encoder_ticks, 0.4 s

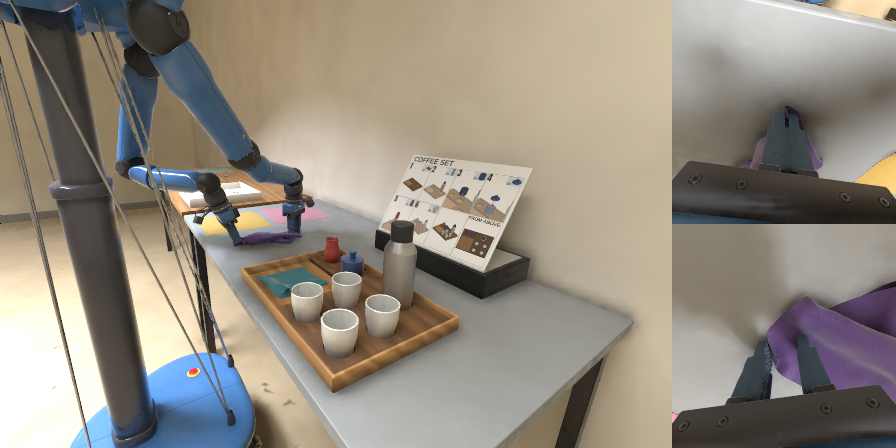R joints -35 35 41 0 -76 -87, 520 97 813, 0 0 -100, -85 -53 0, 31. L joints -50 -27 116 -15 -76 51, 278 72 831, 34 0 -94, 1 100 0, 2. Torso joints 757. Base. Camera -16 -1034 1233, 52 80 -30, 84 -54 2
1645,2452,2513,2046,1178,1062,31,1483,1743,3370,1872,1179,2630,2,757,0,0,2048

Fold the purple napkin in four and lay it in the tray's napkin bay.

1645,2454,2507,2046,1182,1062,12,1484,1744,3370,1873,1179,2630,5,757,0,0,2048
